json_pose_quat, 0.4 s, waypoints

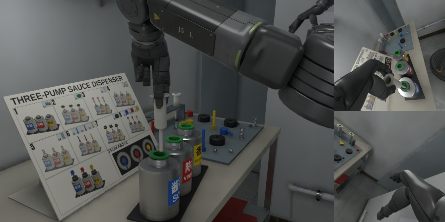R 628 -315 371, 0 0 -100, 83 56 0, 96, tips 15 -12 123, 21 106 124, 4 106 125, -13 107 122, -28 104 102. L 105 578 268, -3 -1 -100, -91 42 2, 19, tips 15 -28 124, 24 -62 125, 6 -62 125, -11 -43 56, -22 -41 51. Base. Camera -482 796 421, 89 -36 -27, -37 -93 0
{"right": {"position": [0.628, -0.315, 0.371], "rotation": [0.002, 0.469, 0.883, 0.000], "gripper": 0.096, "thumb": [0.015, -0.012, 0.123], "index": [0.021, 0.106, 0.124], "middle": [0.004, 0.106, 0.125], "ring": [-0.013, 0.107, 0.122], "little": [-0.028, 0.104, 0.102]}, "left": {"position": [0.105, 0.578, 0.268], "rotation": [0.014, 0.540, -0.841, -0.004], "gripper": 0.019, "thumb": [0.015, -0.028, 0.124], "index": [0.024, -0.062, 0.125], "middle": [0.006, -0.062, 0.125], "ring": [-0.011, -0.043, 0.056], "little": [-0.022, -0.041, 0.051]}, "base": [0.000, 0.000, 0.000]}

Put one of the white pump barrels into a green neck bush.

{"right": {"position": [0.628, -0.316, 0.370]}, "left": {"position": [0.102, 0.581, 0.213], "rotation": [-0.066, 0.537, -0.836, 0.093], "gripper": 0.004, "thumb": [0.017, -0.040, 0.121], "index": [0.023, -0.054, 0.123], "middle": [0.006, -0.056, 0.123], "ring": [-0.011, -0.043, 0.055], "little": [-0.021, -0.041, 0.051]}}
